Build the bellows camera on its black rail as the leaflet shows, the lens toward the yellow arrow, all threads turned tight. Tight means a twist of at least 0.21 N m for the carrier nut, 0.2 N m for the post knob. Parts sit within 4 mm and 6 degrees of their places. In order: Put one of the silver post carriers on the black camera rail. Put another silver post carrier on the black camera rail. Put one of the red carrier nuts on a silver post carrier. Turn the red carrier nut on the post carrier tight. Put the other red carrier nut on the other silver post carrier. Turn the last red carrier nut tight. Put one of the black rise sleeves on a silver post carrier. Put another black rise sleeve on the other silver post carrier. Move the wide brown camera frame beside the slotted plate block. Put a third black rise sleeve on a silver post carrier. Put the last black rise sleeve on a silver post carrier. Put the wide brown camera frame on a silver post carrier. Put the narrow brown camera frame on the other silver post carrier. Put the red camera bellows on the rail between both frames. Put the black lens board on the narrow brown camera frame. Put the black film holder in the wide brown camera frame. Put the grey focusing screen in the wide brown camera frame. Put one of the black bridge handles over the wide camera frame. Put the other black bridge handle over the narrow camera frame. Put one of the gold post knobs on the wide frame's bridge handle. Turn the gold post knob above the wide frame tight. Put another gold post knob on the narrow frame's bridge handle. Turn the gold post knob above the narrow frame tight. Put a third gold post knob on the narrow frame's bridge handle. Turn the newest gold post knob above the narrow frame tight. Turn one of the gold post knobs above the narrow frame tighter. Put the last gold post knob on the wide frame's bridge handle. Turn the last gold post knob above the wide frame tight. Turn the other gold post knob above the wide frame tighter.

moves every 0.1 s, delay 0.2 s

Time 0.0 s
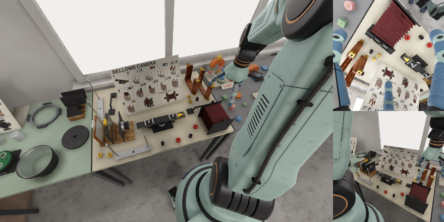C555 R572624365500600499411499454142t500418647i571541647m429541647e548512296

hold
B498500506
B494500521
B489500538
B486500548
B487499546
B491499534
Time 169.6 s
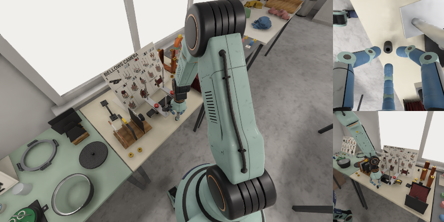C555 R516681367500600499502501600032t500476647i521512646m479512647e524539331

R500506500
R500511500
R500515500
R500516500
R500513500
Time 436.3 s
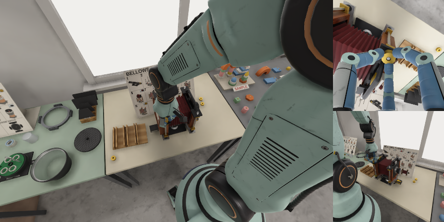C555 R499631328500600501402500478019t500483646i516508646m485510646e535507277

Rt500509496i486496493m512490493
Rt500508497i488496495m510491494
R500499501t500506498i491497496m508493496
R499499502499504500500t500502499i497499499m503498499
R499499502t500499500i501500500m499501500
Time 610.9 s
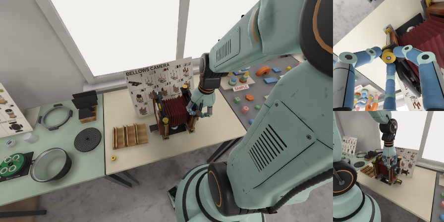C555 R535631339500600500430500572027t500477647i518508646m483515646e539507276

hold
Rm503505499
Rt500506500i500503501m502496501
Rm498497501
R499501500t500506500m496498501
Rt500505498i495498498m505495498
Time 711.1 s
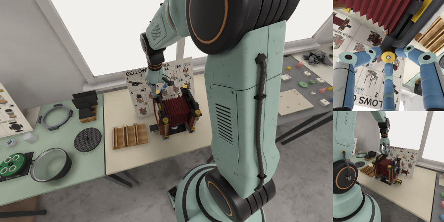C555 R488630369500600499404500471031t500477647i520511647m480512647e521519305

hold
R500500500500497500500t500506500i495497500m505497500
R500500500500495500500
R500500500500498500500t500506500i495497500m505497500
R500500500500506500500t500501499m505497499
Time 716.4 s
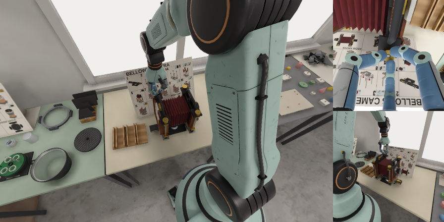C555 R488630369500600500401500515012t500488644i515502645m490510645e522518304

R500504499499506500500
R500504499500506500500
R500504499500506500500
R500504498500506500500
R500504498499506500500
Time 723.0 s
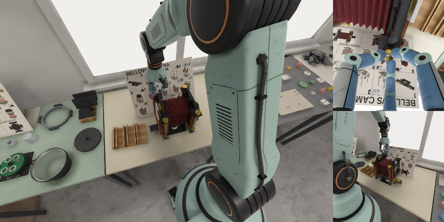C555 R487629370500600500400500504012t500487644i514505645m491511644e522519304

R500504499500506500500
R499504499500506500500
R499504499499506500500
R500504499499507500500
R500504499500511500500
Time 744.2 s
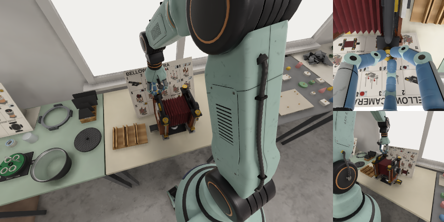C555 R487629370500600500403500525013t500487644i515503645m493512645e522518304

R500504499500512500500
R500504499500515500500
R500504499500516500500
R500504499500514501500
R499504499500510501500
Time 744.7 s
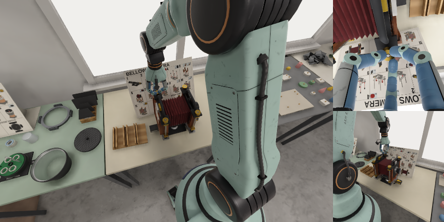C555 R488629370500600500410500544013t500487644i516501645m495514644e522518304

R499504499499507500500
R499504499499506500500
R499504499500506500500
R499504499500506501500
R499504499500508501500
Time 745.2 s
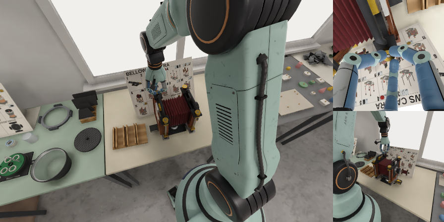C555 R488630369500600500419500558014t500488643i516500645m496515644e521519304

R499504500500512500500
R499504500500515500500
R499504500500516501500
R499504500500513501500
hold
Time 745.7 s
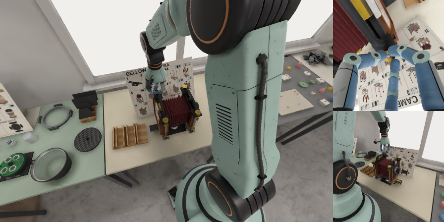C555 R488630369500600500432500573014t500488643i516499644m498516644e521519305

hold
hold
R500500501500500500500
hold
hold
hold
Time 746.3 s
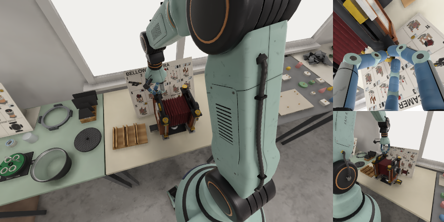C555 R488630369500600499438501579014t500488643i515498644m498517643e522519305

R499502500501497501500t500518490i472490480m520477480
R499503500501495501500t500509495i481495488m511483488
R499503500501495500500t500496502i498504499m496493499
R500504501500495500500t500489503i507509502m485499503
R500504500500495500500t500488504i508510503m483500504
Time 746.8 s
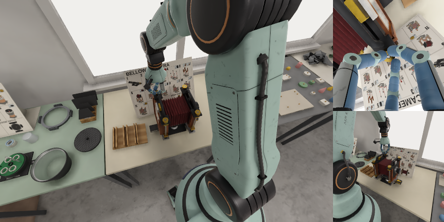C555 R488630369500600500435500576014t500488643i515498644m498517643e522518304

R501504500500495500500t500487504i505512503m484501503
R501503500500492501500t500489504i501507501m492497501
R500500500500486501500t500498501m497496500
R500499500500474500500t500502500m500497500
R500500500501462499500t500504499m501499500
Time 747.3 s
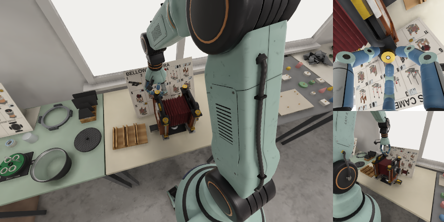C555 R488631369499600500426500567034t500473648i520512646m479513647e522519304

R500500500501458499500
R500500500500458500500
R500500500500457500500
R500500500500460500500
R500500500500475500500
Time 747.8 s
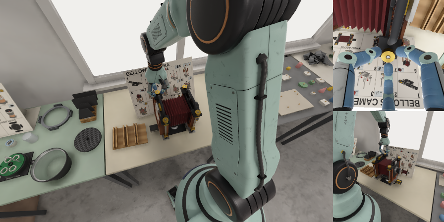C555 R488630369499600500400499493031t500477647i520512646m480512647e522519304

hold
hold
hold
Rt500505500i496498500m504498500
hold
Rt500505500i496498500m505498500
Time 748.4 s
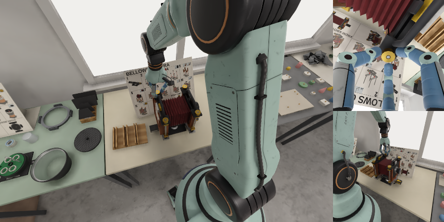C555 R488630369499600500404499471029t500478647i520511646m480511647e522519305

Rt500500499i496498500m505497500
Ri496497500m500499500
Rt500507497i494496497m507496496
Rt500518493i482489489m520489488
Rt500522490i477487484m525486484
R500500499500503500500t500520490
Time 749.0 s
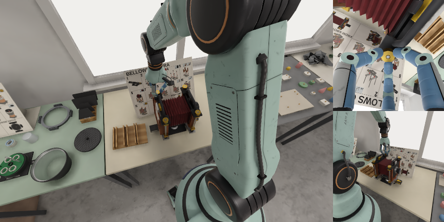C555 R488630369499600500404499471021t500481646i515509647m484509647e522519305

R499501499500510500500t500520489i476486483m524485483
R500503499500514500500t500515492i480487486m521488486
R500504499499516500500t500516491i478487485m521487485
R500504499499516500500t500517490i477487484m522486484
R500504499500516500500i476487483m522485483
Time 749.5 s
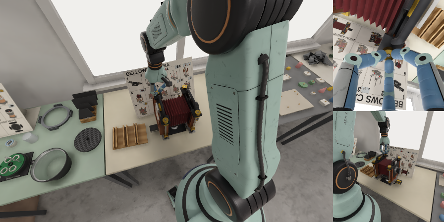C555 R488629369499600500401499486011t500487644i513507645m489508645e522518304

R500504499500514500500t500519489i474487482m522484482
R500504499499511500500t500519488i473487480m523483480
R500505499499508500500
R499505499500506500500t500520487i471486478m524481478
R499504499500505500500
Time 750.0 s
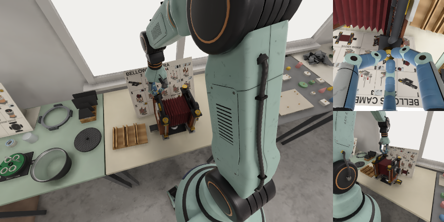C555 R488629370500600500400500510012t500488644i515505645m491510645e522518304

R500504499500506500500t500521486i470486477m525481477
R500504499500509501500
R500504499500513501500
R499504499499515500500
R499504499499516500500
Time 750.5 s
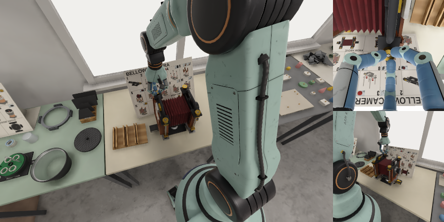C555 R488629370499600500403499525012t500488644i516504645m492511645e522518304

R499504499500517500500
R500504499500517500500
R499504499499516500500
R499504499499516500500
R499504499500514500500
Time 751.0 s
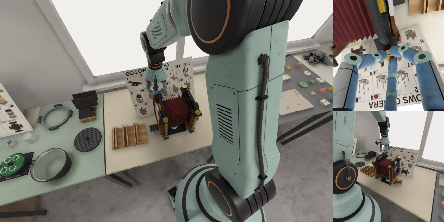C555 R488629369500600500413500549013t500488643i516501645m494514644e522518304

R499504499500510500500
R499504500500508501500
R499504500500506501500
R499504500500506500500
R498504500500506500500
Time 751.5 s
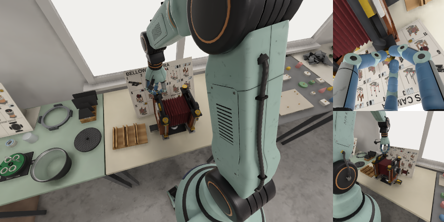C555 R488630369499600500424500566014t500488643i516500644m495516644e522518304

R498504500500508500500
R499504500500512500500
R499504500500512500500
hold
hold
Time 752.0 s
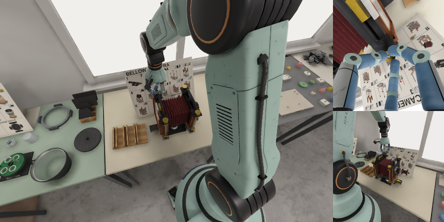C555 R488630369500600500437500578014t500489643i516498644m497517643e522518304

hold
R500500501
hold
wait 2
R500500500500500500500
hold
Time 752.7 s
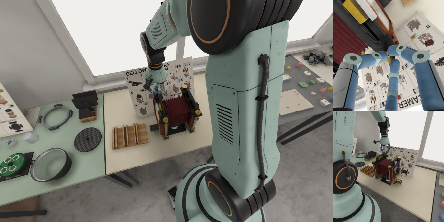C555 R488630369500600500438500579014t500489643i516498644m497517643e522518304

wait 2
R500502501500497500500t500519489i472490480m521478480
R499503501500495501500t500511494i479494487m514482486
R499503501500495501500t500498500i494502497m500491497
R499504501500495500500t500489503i506508502m487498503
R500503501500495500500t500488504i508510503m484499504
R501503500500495500500t500487505i506514504m484501504
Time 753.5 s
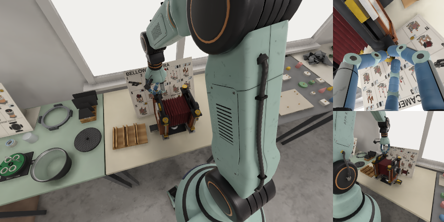C555 R488630369500600500434500575014t500488643i515498644m498517643e522518305

R501503499500491500500t500488505i502508502m490497502
R500501499501485500500t500497501i499504500m496496500
R500500500501474500500t500502499m500497500
R500500500500463500500t500504499
R500500501500458500500
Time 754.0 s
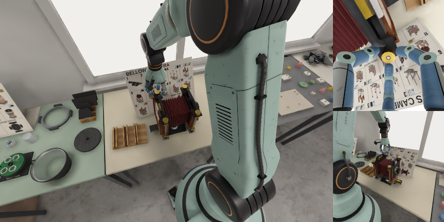C555 R488631369500600500423500564034t500473648i520512647m479512647e522519304

R500500501500457500500
R500500500500458500500
R500500499501460500500
R500500499501475500500
hold
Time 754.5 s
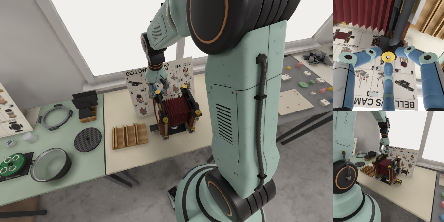C555 R488631369499600499400499493030t500477647i520512646m480511647e522519305

hold
R500500501500500500500
hold
R500500500
Rt500506500i496497500m505497500
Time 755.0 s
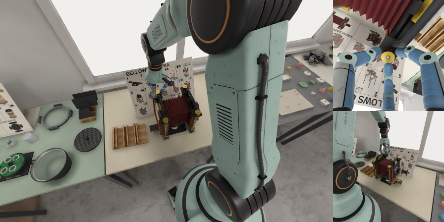C555 R488630369499600500404499471030t500477647i520512646m480511647e522519304

hold
Rt500506500m505497500
Rt500500499i496498500m501500499
Rt500500499i498499500
Rt500513494i488493493m515491492
Rt500522490i479488487m524486486
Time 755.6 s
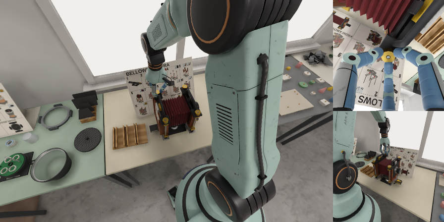C555 R488630369499600500404499471023t500480647i516509647m483510647e522518304

Rt500523489i478487485m525485484
R500500500500501500500
R500500499500507500500t500521489m523484485
R500500499500513500500
R500500499499515500500t500522488i476486484m524483483
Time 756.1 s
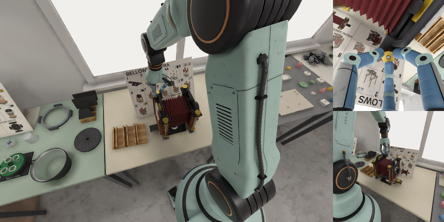C555 R488631369499600500404499473019t500483647i514509646m486510646e522519304

R500500499499516500500t500525486i473485481m526481481
R500501499500516500500t500527484i469485478m528479478
R500504498500516499500i471485478m528484478
R499504498499516500500t500522486i470485477m528483477
R499504499499516500500
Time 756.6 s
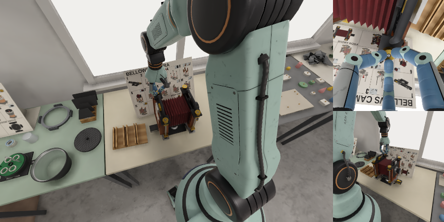C555 R488630370499600501400499501011t500488644i515505645m489507645e522518304

R499504498499512500500
R499504498499508500500
R499504498499506500500
R499504498500506500500
R499504498500506500500
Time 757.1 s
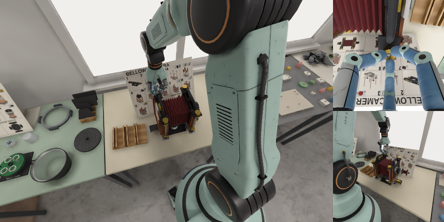C555 R488629370500600500402500522012t500488644i517503645m491509645e522518304

R499504498499507500500
R499504498499511500500
R499504498499514501500
R499504498500516501500
R499504498500516500500
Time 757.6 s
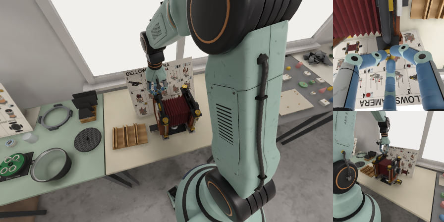C555 R488629370500600500407500536013t500488644i517501645m491511645e522518304

R498504498499512500500
R498504498499508500500
R498504498499507501500
R497504498500506501500
R497504498500506500500
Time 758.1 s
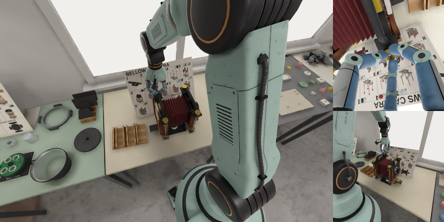C555 R488629370500600500416500555014t500489644i518498645m494514644e521518304

R497504498499506500500
R497504498499507501500
R496504498500507501500
R496504498500506501500
R496504498500506501500
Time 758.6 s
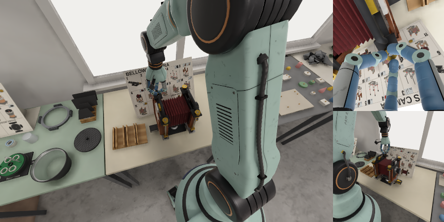C555 R488630370500600500422500563014t500489644i518495644m496515644e521519304

R496504498500506501500
R495504498500507501500
R495504498499511501500
R495503498500513500500
R496504499500509500500i470500482
